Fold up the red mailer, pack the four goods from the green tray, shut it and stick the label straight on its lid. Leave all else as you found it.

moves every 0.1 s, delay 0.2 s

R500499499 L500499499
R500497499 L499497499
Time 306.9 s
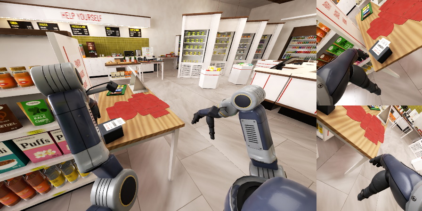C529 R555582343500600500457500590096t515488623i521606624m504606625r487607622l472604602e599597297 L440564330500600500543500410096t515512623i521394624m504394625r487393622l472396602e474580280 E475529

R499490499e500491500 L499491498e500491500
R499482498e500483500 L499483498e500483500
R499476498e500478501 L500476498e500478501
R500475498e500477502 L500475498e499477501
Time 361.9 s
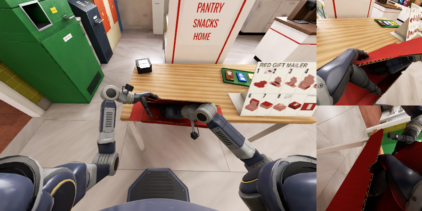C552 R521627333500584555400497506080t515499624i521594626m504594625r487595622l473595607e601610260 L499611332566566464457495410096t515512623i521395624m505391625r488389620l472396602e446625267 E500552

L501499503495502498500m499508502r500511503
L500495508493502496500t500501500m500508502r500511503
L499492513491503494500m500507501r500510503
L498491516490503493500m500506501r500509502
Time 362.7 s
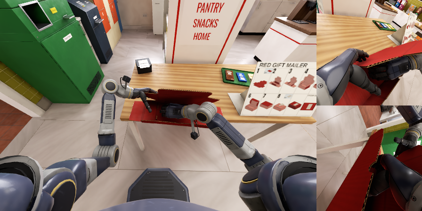C552 R521627333500584555400497506080t515499624i521595626m504594625r487595622l473595607e601610260 L499606340572550452452487413096t515513623i521395624m504399626r487397622l472396602e445619278 E500552

L498497519485499491500m500495499r500500501
L498498519484498492500t499500500r500499500
Ri507502499 L498498518483497493500r500498500
L498499517482496493500r500498500
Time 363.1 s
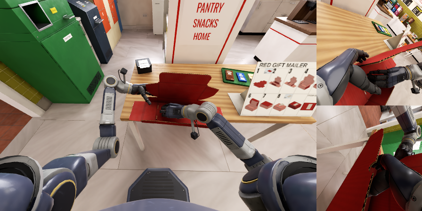C552 R521627333500584554400496506081t515499624i521595626m504594625r487595622l473595607e601610260 L498603348578529444449476417096t516512623i521395624m504396625r488398623l472396602e446615285 E500552

L498500517482496493500r499498500
Ri507501500 L499502517483495493500r499498499
L499503516483495494500
L499503516483495495500
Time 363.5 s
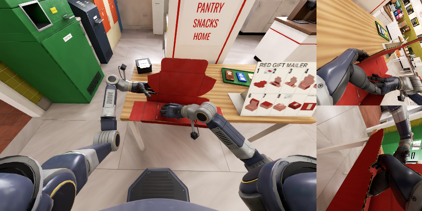C552 R521627333501584554400497506081t515499624i521595625m504594625r487595622l473595607e601610260 L498602355583505444450460423096t515512623i521395624m504394625r488395623l472396602e446611289 E500552

Ri507501501 L499504516483495495500r500499500
Rt502500500 L500504515482495496500
L500504514483495498500
L500503509489497499500
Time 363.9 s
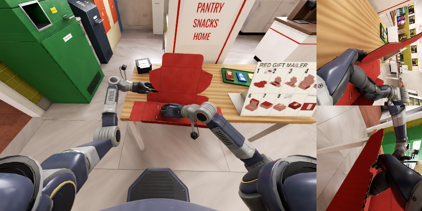C552 R521627333501584554400497506081t515499624i521595625m504594625r487595622l473595607e601610260 L498603363586484452451445432096t515512623i521395624m504394625r487393622l472396602e447608293 E500552

Ri507501500 L499501503
hold
Ri507500500
hold
